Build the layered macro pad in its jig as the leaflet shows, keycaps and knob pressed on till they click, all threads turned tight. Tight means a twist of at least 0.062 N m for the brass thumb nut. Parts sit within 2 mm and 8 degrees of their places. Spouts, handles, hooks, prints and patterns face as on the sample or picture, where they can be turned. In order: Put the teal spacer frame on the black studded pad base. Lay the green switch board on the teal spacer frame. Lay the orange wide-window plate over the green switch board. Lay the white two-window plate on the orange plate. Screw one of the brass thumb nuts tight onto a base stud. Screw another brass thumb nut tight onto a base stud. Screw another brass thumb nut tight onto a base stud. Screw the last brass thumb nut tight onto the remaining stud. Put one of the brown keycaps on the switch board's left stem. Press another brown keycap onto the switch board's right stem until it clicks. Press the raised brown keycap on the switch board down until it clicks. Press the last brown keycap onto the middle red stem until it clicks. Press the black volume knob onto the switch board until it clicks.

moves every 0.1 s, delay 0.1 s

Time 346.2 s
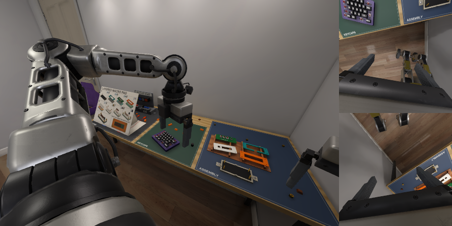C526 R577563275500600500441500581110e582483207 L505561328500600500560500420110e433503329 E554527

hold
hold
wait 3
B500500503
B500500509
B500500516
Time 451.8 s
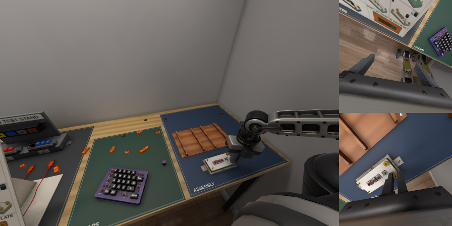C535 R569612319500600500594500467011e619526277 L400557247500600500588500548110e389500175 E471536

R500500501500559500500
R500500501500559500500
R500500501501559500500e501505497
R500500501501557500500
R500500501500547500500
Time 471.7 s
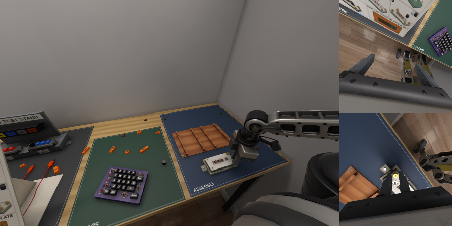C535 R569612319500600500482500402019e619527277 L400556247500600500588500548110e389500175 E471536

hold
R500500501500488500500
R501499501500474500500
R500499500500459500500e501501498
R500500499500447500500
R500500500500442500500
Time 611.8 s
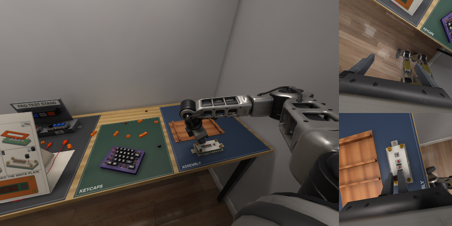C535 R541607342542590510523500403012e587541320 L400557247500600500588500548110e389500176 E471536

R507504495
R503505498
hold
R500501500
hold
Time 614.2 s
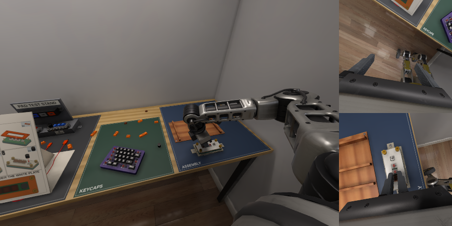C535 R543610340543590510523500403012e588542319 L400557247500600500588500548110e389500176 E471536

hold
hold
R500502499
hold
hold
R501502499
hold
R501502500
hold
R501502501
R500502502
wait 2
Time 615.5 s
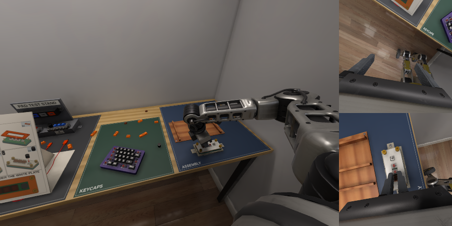C535 R543610340543590509523499403012e588542319 L400557247500600500588500548110e389500176 E471536

hold
hold
R499502501
R499502500
hold
R499502499
hold
R500502498
hold
R500502499
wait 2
R500501500501500495500
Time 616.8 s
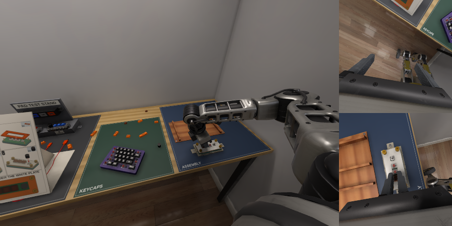C535 R543610340543590510523500403012e588542319 L400557247500600500588500548110e389500176 E471536

R500501500502500491500
R499502500502499493500
R500502500501498497500
R500503500500500500500
R500504500499503500500
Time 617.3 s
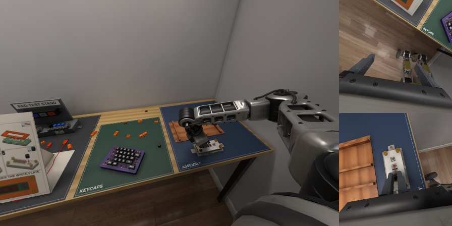C535 R543609340551585513524500403012e584544321 L400557247500600500588500548110e389500176 E471536

hold
R500504500499499501500
hold
hold
R500502500500500500500
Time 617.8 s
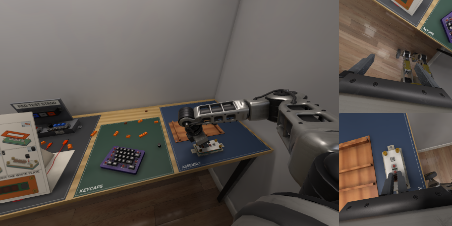C535 R543609340551585512523500403011e584544321 L400557247500600500588500548110e389500176 E471536

R500500500
hold
R500499500
R500500500500500498500e496496503
R500500500501500496500e491497505
R500500500501500494500e490502505
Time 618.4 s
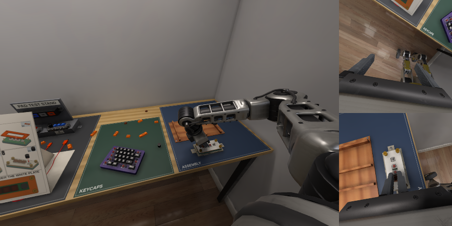C535 R543609340553584512523500403011e582543322 L400556247500600500588500548110e389500176 E471536

R500500500501500495500
R500501500501500497500
hold
hold
R500502500
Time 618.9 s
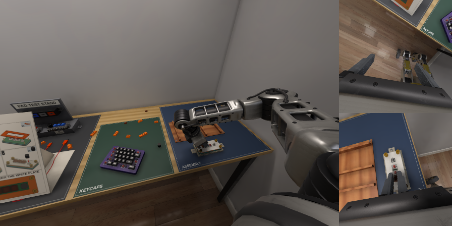C535 R543609340558580514523500403011e580544323 L400556247500600500588500548110e389500176 E471536

R500503500
R500504500500499500500
R500503500500498500500
R500503500500500500500
R500504500499503500500
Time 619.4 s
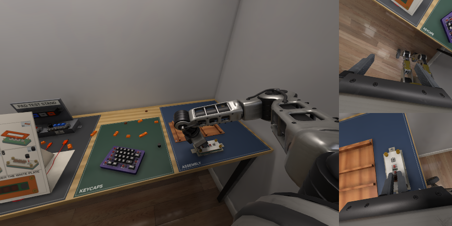C535 R543609340558580514523500403011e579544323 L400556247500600500588500548110e389500176 E471536

R500505500499502501500
R500506500500499501500
hold
hold
R500506500499498501500
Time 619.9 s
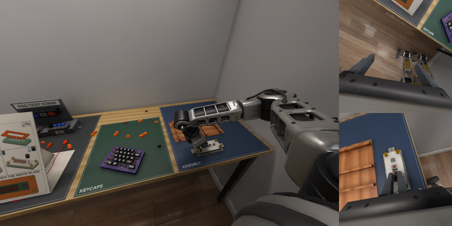C535 R543609340558580514522500403011e579544324 L400557247500600500588500548110e389500176 E471536

R500507500499497501500
R500508500
R500509500499501501500
R500509500499501501500
R500510500499499501500
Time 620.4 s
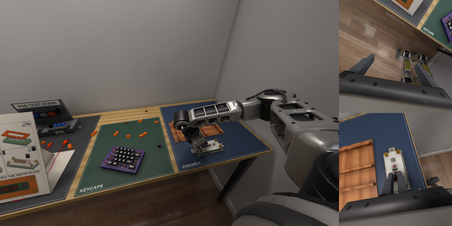C535 R543609340559580514523500403011e579544324 L400557247500600500588500548110e389500176 E471536

hold
hold
R500506500499499502500
R500503500499499502510
R500502500
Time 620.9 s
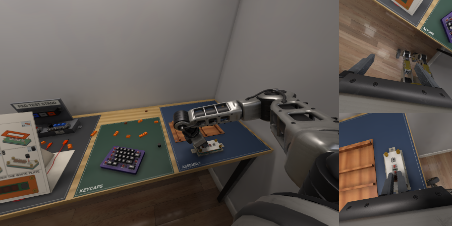C535 R543609340558580515524500403011e579544323 L400557247500600500588500548110e389500176 E471536

hold
hold
hold
R500501500
hold
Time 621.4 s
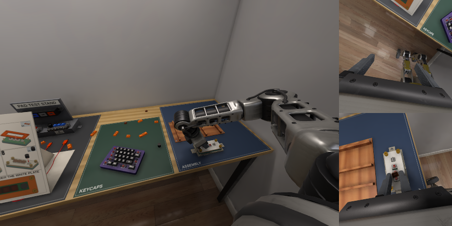C535 R543610339557581514525500403021e580544323 L400556247500600500588500548110e389500176 E471536

R500496500500500501500
R500493500499500503500
R501494500497501512500
R501497500495501521509
R501499501495501521500
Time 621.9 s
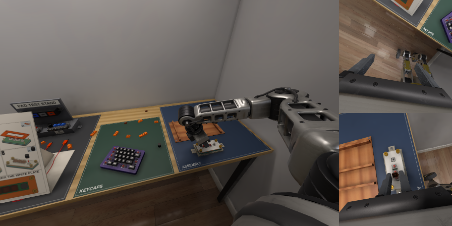C535 R543607339543590510524500403027e588541319 L400556247500600500588500548110e389500176 E471536

R500499501497501516500
R499500500498501509500
R500500500
hold
hold
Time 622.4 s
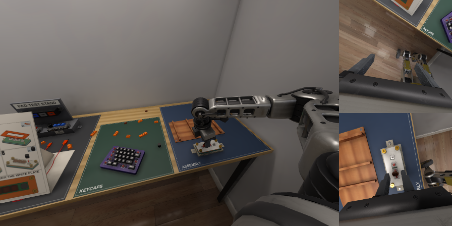C535 R543607340529596507523500403030e594539314 L400556247500600500588500548110e389500176 E471536

hold
hold
hold
R500501499
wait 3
R501502500498499508496
R501504500496499516500
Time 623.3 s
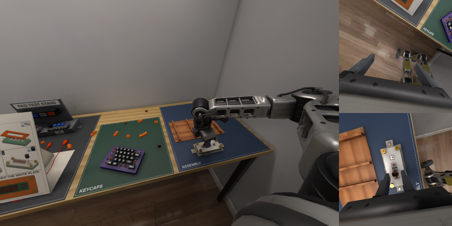C535 R543607339527596506523500403029e596539313 L400556247500600500588500548110e389500176 E471536

R502504500494500523500
R501503501493500528500
R502502501493499531500
R502501501493499532500
R502501501492499531500
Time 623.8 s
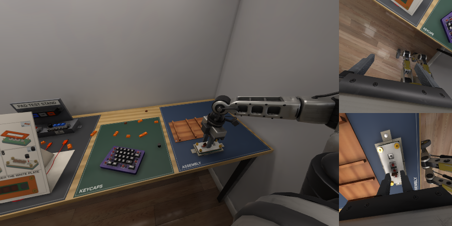C535 R544609340480598494525499403026e610534298 L400556247500600500588500548110e389500176 E471536

R502500502492499530500
R502499502494500526500
R501499501496500520500
R500499500498499511500
hold
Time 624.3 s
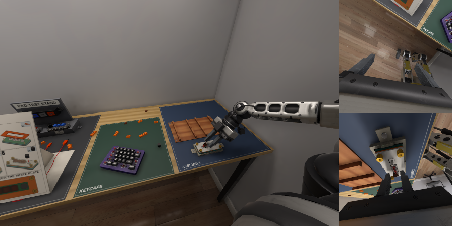C535 R545609341439577484525500403026e612533294 L400556247500600500588500548110e389500176 E471536

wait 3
R500500500
hold
hold
R498501500
R497503499
R496504499500501500500
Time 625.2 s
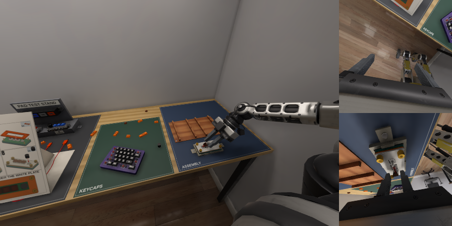C535 R545609340438577484526500403026e611534295 L400556247500600500588500548110e389500176 E471536

R496504499
hold
R499501500
R500501500500500500488
hold
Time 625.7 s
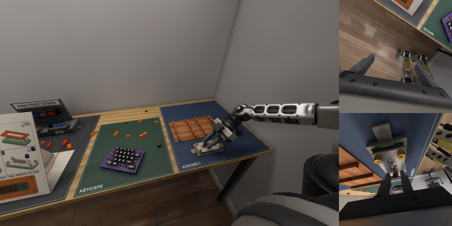C535 R543611340438577484525500403026e611534295 L400556247500600500588500548110e389500176 E471536

R500500500
hold
hold
R500500500500500501497
R500499500
R500494500
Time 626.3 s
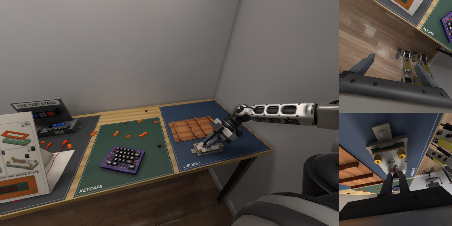C535 R543611340437576484525500403017e611534295 L400556247500600500588500548110e389500176 E471536

R500488500
R500485500
R500486500
R500492500
hold
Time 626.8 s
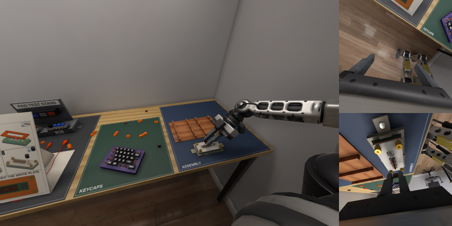C535 R543604340437576484525500403017e612533293 L400556247500600500588500548110e389500176 E471536

hold
R508501502501500493500
R518502504503500485500
R530503506506500477500
R539504509508500470500
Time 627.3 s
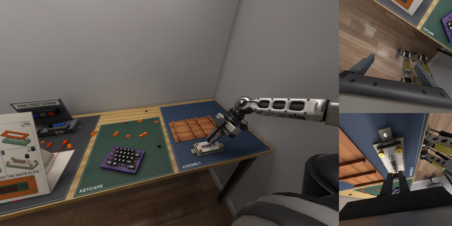C535 R551605342454588488525500403017e613532292 L400556247500600500588500548110e389500176 E471536

R543503510508500467500
R544502511508501466500
R545501511509501465500
R545500511509500465500
R544499510508500466500
